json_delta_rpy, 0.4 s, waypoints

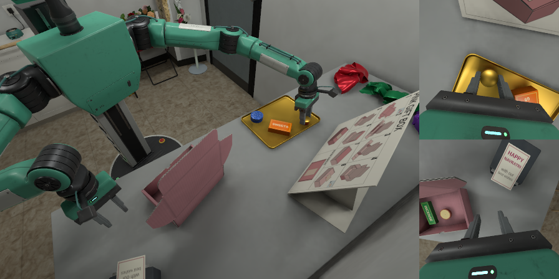R 584 -301 180, 18 0 -98, -2 -100 -1, 41. L 805 465 26, 21 -2 -98, -9 -100 0, 39. Base. Camera 933 -253 695, -46 44 -77, 77 63 -9

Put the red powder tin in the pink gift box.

{"right": {"position": {"x": 0.2, "y": -0.3, "z": 0.1}, "rotation": {"roll": -0.3, "pitch": -0.1, "yaw": -0.1}}, "left": {"position": {"x": -15.1, "y": -28.7, "z": 48.8}, "rotation": {"roll": 0.0, "pitch": -0.2, "yaw": 0.0}, "grip": 0.32}, "base": {"forward": -0.3, "left": -0.6, "turn_left": 0.0}}
